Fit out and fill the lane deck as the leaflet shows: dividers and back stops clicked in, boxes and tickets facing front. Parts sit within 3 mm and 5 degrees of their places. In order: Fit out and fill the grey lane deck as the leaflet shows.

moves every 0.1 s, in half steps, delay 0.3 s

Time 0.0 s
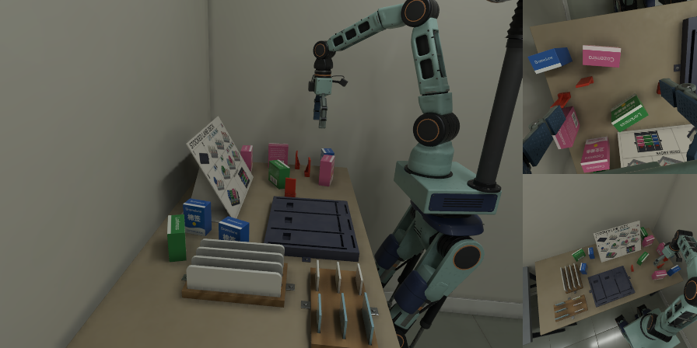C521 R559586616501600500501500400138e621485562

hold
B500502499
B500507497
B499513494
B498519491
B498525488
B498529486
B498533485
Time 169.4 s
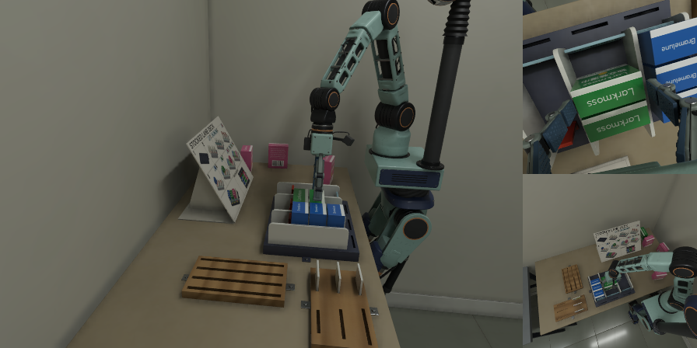C521 R544614515497599487489487401110e595486571

R465494611505466505503
R465504615505466505500
R465508617507466505503
R465510613507466507500
R465512611507466505500
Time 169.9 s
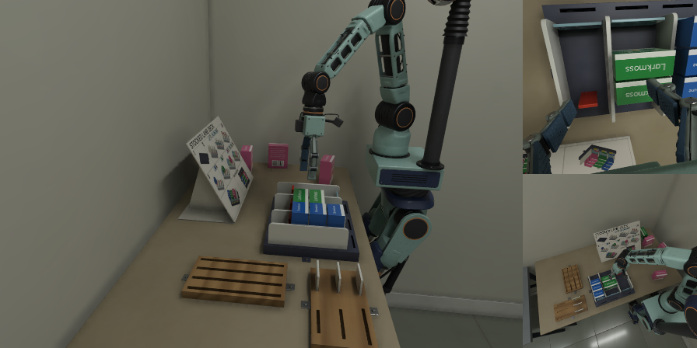C521 R536607539496599489516490402113e600483581

R465510615507464505500
R465510615509464505500
R465510613509466507503
R465512613507466507500
R465512615507466505500
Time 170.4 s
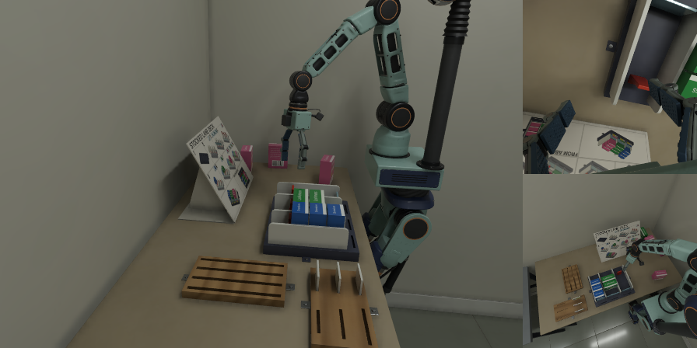C521 R527610571494599491547495412114e596484588

R465510613509466505500
R463510613509464505500e465516528
R461510611509464505500
R454510608508466503500
R446510603508466503500
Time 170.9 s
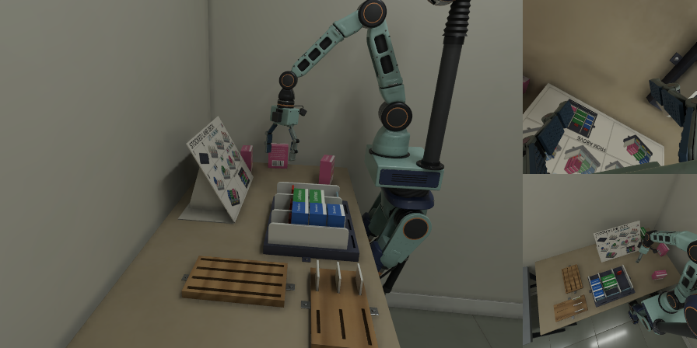C521 R517613601492600495573502432117e588487596

R432508594509466505500
R422506588509466505500
R410504575509466505500
R401504564508468503500
R395502552506474503500
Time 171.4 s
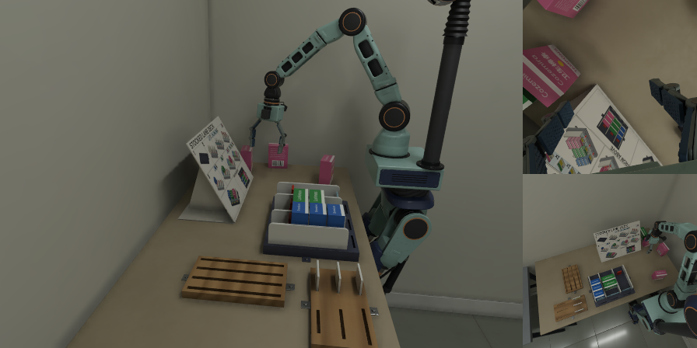C521 R502615630491600498591508460117e575496609

R390500545504482504500
R394500539504490504500
R401500534
R420500525
R442500521500500504500
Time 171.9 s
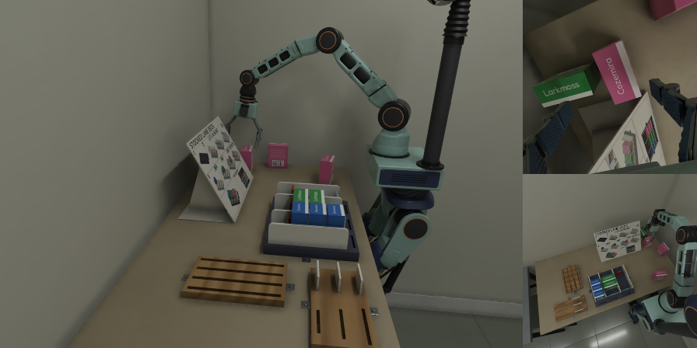C521 R475616646490599501598510483117e557515618

R467500512
R486500504
hold
hold
hold
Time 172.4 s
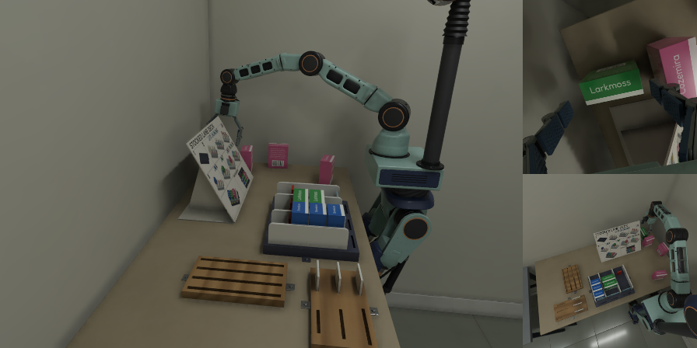C521 R459616651489599501598511485117e548530621

hold
R500508500
R498520500
R498536498
R498544498
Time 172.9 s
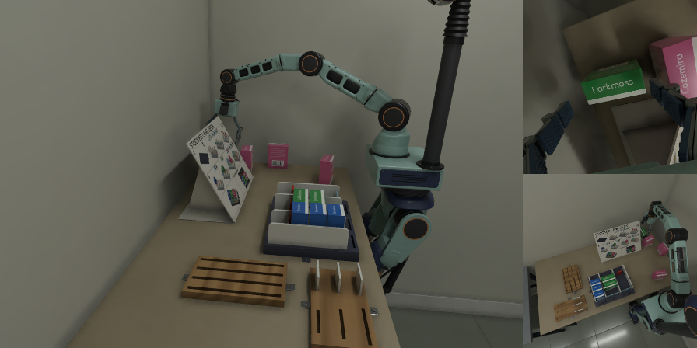C521 R459617651488599501598512485117e548530621

R498542498
R498532500
R500522500
R500510500
hold
